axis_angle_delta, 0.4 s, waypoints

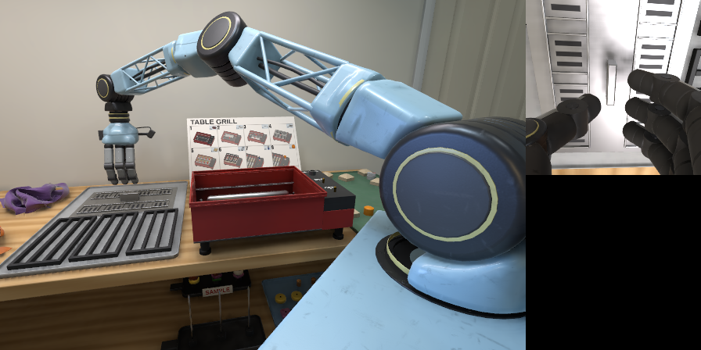R 956 -70 94, -4 5 -100, -75 65 6, 24, tips 0 -25 176, 30 22 178, 0 22 178, -30 22 178. Base. Camera 66 360 372, 57 -76 -30, -80 -60 0

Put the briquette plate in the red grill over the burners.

position: -0.1 0.0 -3.9; gripper: 2.4; thumb: 0.0 0.0 0.0; index: 0.0 0.0 0.0; middle: 0.0 0.0 0.0; ring: 0.0 0.0 0.0
base: 0.0 0.0 0.0
